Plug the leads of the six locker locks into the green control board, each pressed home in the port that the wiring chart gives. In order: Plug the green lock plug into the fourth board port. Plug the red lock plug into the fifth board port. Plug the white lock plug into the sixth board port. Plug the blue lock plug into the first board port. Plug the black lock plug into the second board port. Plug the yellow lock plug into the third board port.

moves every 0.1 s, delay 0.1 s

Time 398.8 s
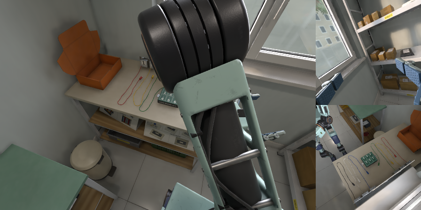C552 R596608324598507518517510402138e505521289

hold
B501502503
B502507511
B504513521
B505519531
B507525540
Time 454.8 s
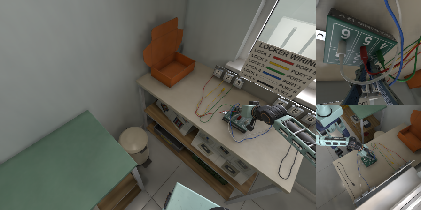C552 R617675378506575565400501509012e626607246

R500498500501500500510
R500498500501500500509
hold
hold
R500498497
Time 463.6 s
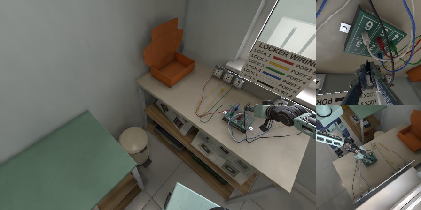C552 R628668373505574567400499509012e627576248

Re500502501
hold
R500500500
R500501499
R498503498499500500500
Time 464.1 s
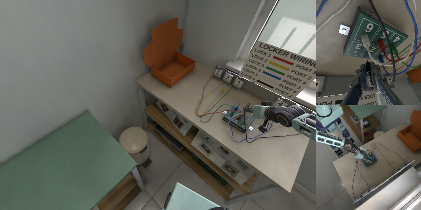C552 R628669373505574567400500509012e627577248

R496505497498501499500
R494504495
R494501494
R496501495
R498502497
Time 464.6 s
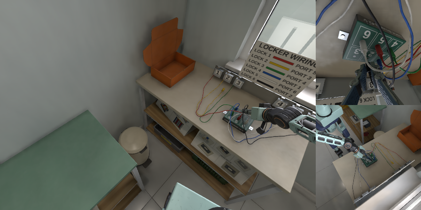C552 R625671371507575565400501509012e627578247

R499504499
R500505499
R500506499
R500507499
R500509499
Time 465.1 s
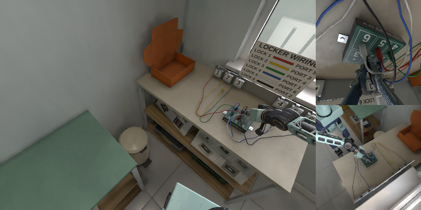C552 R625672371507575566400501509012e628580247

R499510498
R499513498
R499516497
R499516498
R499511498
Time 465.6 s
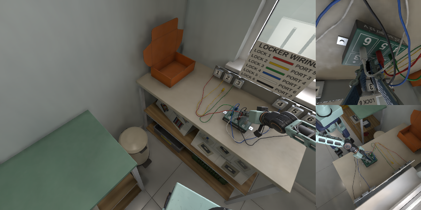C552 R625675371507574567400501509013e628584246

R500505499
R500499500
R500498500
R500498500
hold
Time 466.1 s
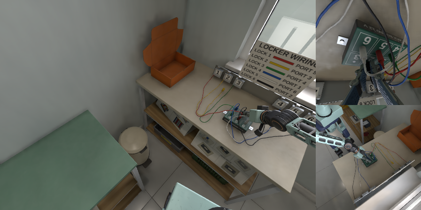C552 R625674370507575565400501509012e628581247

hold
R500498500500499500510
R500498500500499500509
hold
hold
R500497496
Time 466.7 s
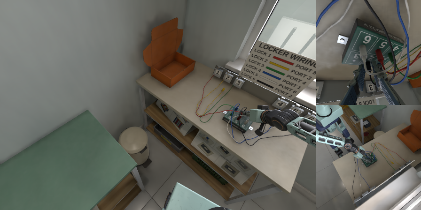C552 R625674371506576565400501509022e628580247

R500490491
R499479481e500485478
R497466470e497472468
R497458465500498498500
R496454466499494494500
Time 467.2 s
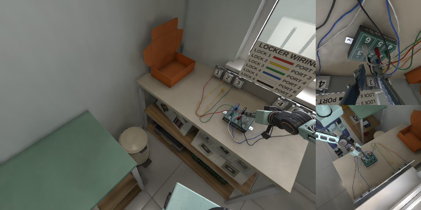C552 R624662361507575565400501509022e627573238

R494462482496487486500
R493474508493478476500
R493486530492471470500
R493491540491469468500
R493494541491470469500e485484554
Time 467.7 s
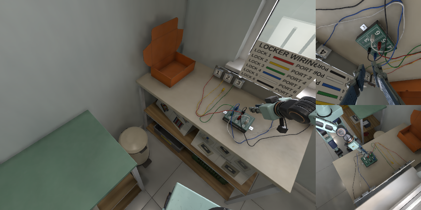C552 R621647362513578561412537471022e619549241

R493496543491470470500e485491552
R494499543491471470500
R493501544491470470500
R492503544491470470506
R493505544491471470500
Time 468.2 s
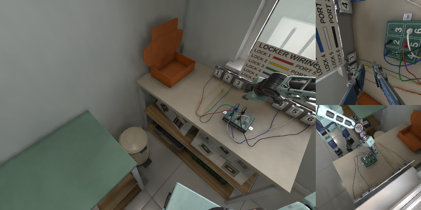C552 R617646386524578557472562427022e610544269

R493509544491471469515e480514545
R493512544491472469500e479518543
R494516543490473468516e476521543
R494520543490474468500
R494527541490476469513
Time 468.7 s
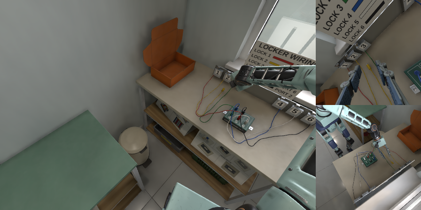C552 R614651407536573558540544420044e599551294

R495535540489478471500
R497541535491483476503
R500544526494489485500e482547524
R502539515497494492500
R503528506
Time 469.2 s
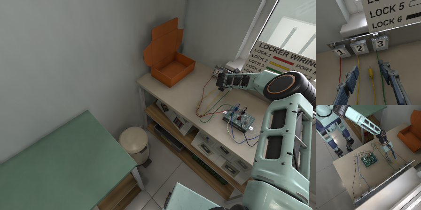C552 R613672428547565559578501437058e584572314

R501516502
R501507500
hold
hold
hold
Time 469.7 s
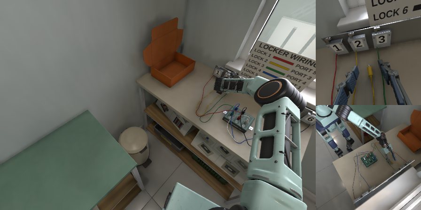C552 R613677429548564560579500438058e582579317

hold
R500501500500500500470
R500503500
R499505500
R499506500500501500500
R499506500
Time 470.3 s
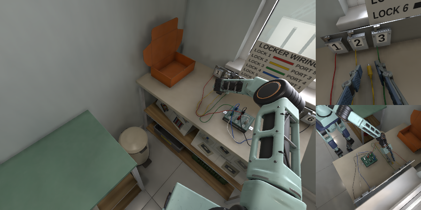C552 R613679429548564560579500438039e582580317

R500506500
R501505500
R500505500
R499506500
R500506500
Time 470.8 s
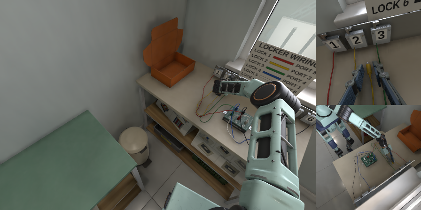C552 R613682429548564560578500437028e581583318

R500506500
R500506500
R500500500
hold
hold
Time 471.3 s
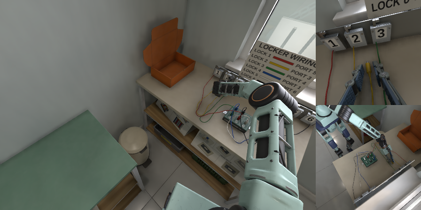C552 R613683429548564560578500437028e581584318

hold
hold
hold
R500500500500500500472
hold
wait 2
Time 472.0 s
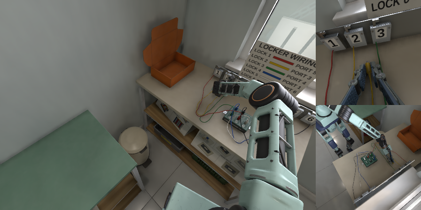C552 R613683429548564560578500437013e581584318

hold
hold
hold
hold
R500492500
R500482498501501502500
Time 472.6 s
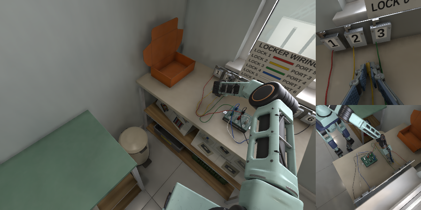C552 R613683429548564560578500437012e581584318

R503468490504505507500
R507459482508509513500e525459478
R510461474512514520500e533460469
R511468470514519526500e537469463
R511475468515521529500e538476459
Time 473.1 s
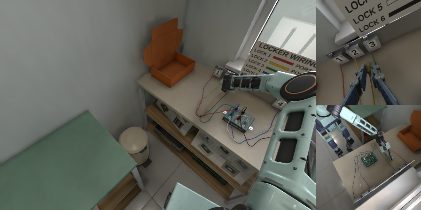C552 R616665420543565562563527427012e590568309

R511480468514521530500e537485458
R510484468514522531500
R511487468513523532500
R511489468512524532500
R510492468511524532500
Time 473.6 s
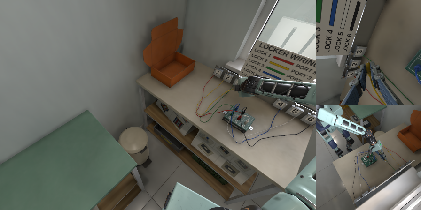C552 R621655403532569565504567426012e609560286

R510495468509525532500e526508455
R510496468508525532500
R510498469508525533500
R510500469507525532500
R509503469505525532500
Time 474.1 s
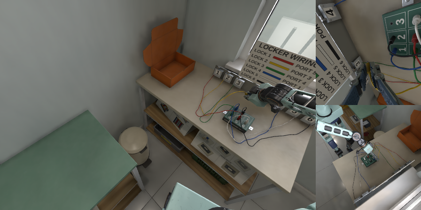C552 R626653385519573566434559454012e622564263

R509506468504526532500e511515462
R509511468503526531500e510520463
R509516469502525529500
R508523474501521524500
R505529479500515518500
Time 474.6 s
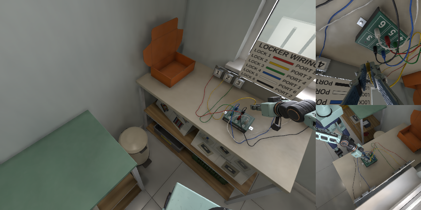C552 R631659368508576565401512499012e627572242

R503526488500508510500
R502517495500503503500
R501508499
R500503500
hold
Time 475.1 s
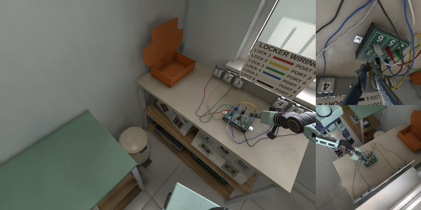C552 R632668363505576564400499509012e628580238

hold
R500505500499500500500
R500510500498500499500e501508502
R500511500e501510502
R500508500e500504503
R499507499e500503501
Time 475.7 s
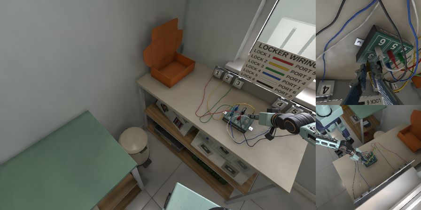C552 R632673363506578563400500509012e628583239

R499507499
R499509498
R499511498
R499514498
R498517497
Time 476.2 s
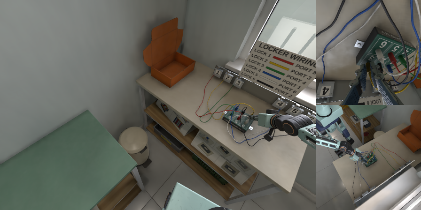C552 R632674364507576564400501509012e629584239

R498515497
R498512497
R499505499
R500499500
R500498500
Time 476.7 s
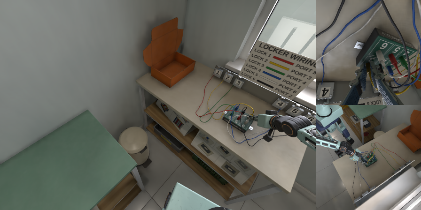C552 R632675364507576565400501509012e629585239

hold
hold
R500498500500500500510
R500498500500500500509
hold
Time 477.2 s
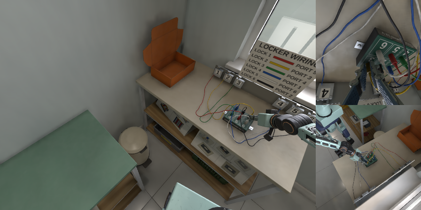C552 R632674363506578563400501509015e628583240

hold
R500498498
R499494494
R499486488
R499477481e498483478
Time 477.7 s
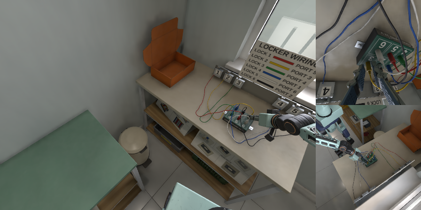C552 R632672362506578563400501509022e628582238

R498470476e496477473
R498468473e494475471
R498468473500500501528
R498469475
R498475479500499500535
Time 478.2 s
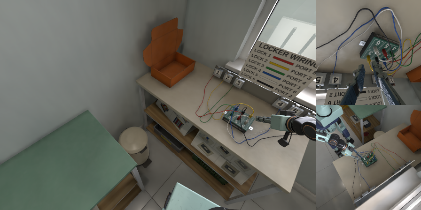C552 R631656348506577563400500510027e625570224

R498483486
R500490493
R500496497499500501500
hold
R500501500500500500500
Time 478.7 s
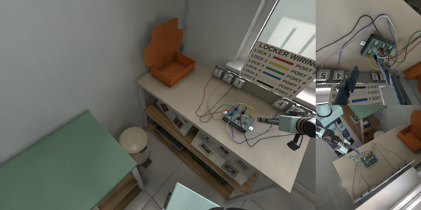C552 R630649343506578563400500509058e622563217

hold
hold
hold
hold
hold
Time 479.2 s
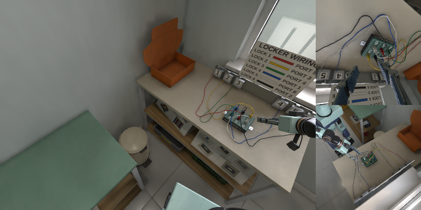C552 R630649343506578563400500509058e622563217

hold
hold
hold
hold
hold
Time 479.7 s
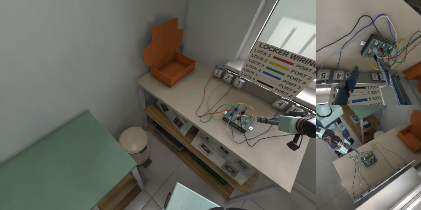C552 R630649343506578563400500509058e622563217

done
